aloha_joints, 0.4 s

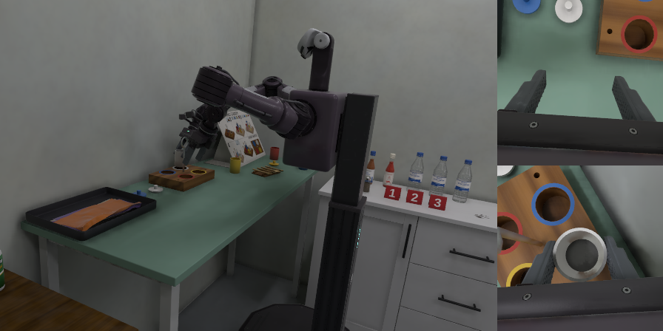R joints 107 21 -121 76 -34 23 -86, 643 0 104, 23 50 -84, 90 -43 0, 54. L joints 123 57 -112 134 -76 -8 -15, 447 202 152, 43 0 -90, 1 -100 0, 78. Torso joints 711. Base. Camera -277 1342 489, 39 -89 -25, -91 -42 8
[2.149, 1.002, -1.954, 2.330, -1.323, -0.132, -0.265, 0.71, 1.861, 0.360, -2.108, 1.324, -0.585, 0.398, -1.504, 0.49, 0.711, 0.000, 0.000, 0.000]

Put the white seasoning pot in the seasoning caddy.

[2.149, 1.002, -1.954, 2.331, -1.323, -0.132, -0.265, 0.71, 1.848, 0.360, -2.111, 1.323, -0.577, 0.388, -1.508, 0.46, 0.711, 0.000, 0.000, 0.000]
